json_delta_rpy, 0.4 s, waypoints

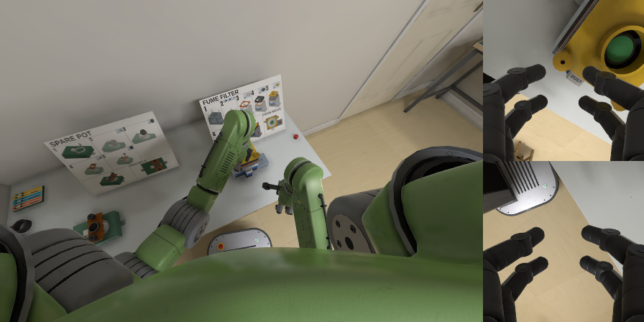R 237 -194 184, 0 0 -100, 95 -32 0, 37, tips 18 -27 146, 18 26 147, -18 26 146, -18 -26 146. L 419 -59 189, 0 0 -100, 77 -64 0, 37, tips 18 27 146, 18 -26 147, -18 -25 146, -18 26 146. Base. Camera 93 -11 859, 44 -7 -89, -17 -99 0

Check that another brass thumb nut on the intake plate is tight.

{"right": {"position": {"x": 0.2, "y": -0.3, "z": -0.1}, "grip": 0.30, "thumb": {"thumb_x": -0.2, "thumb_y": -0.8, "thumb_z": 0.8}, "index": {"index_x": 0.0, "index_y": 0.0, "index_z": 0.1}, "middle": {"middle_x": 0.0, "middle_y": -0.7, "middle_z": 0.0}, "ring": {"ring_x": 0.0, "ring_y": 0.6, "ring_z": 0.1}}, "left": {"position": {"x": 19.9, "y": -46.6, "z": 12.3}, "rotation": {"roll": 0.1, "pitch": -0.1, "yaw": 24.4}, "thumb": {"thumb_x": 0.0, "thumb_y": 0.3, "thumb_z": -0.1}, "index": {"index_x": 0.0, "index_y": -0.4, "index_z": 0.1}, "middle": {"middle_x": 0.0, "middle_y": -0.6, "middle_z": 0.1}, "ring": {"ring_x": 0.0, "ring_y": 0.5, "ring_z": 0.0}}, "base": {"forward": 0.2, "left": 0.0, "turn_left": 0.0}}
